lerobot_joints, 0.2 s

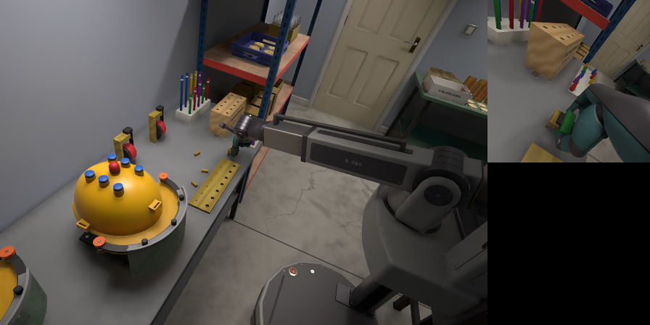R joints 14 74 126 -36 -61 92, 664 -240 42, 16 4 -99, 3 -100 -4, 19, tips 15 18 122, 15 72 123, 7 32 76, -8 29 68, -17 30 59. Torso joints 689. Base. Camera 395 671 782, 18 -74 -65, -91 -38 18
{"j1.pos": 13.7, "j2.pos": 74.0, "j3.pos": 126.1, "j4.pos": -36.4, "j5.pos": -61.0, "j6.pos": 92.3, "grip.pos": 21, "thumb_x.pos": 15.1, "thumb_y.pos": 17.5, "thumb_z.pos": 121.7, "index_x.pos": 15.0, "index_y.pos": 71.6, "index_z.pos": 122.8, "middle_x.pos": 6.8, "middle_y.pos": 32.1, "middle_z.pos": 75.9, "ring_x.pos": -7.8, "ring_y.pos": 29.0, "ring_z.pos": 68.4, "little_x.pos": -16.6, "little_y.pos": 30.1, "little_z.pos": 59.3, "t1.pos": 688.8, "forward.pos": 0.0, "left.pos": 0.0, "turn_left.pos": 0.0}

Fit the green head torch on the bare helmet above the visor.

{"j1.pos": 13.7, "j2.pos": 74.0, "j3.pos": 126.0, "j4.pos": -36.3, "j5.pos": -61.0, "j6.pos": 92.3, "grip.pos": 5, "thumb_x.pos": 16.3, "thumb_y.pos": 38.1, "thumb_z.pos": 116.7, "index_x.pos": 18.0, "index_y.pos": 49.7, "index_z.pos": 117.8, "middle_x.pos": 6.7, "middle_y.pos": 31.7, "middle_z.pos": 74.8, "ring_x.pos": -7.9, "ring_y.pos": 28.8, "ring_z.pos": 67.4, "little_x.pos": -15.3, "little_y.pos": 29.6, "little_z.pos": 63.7, "t1.pos": 688.8, "forward.pos": -0.1, "left.pos": -0.2, "turn_left.pos": 0.0}
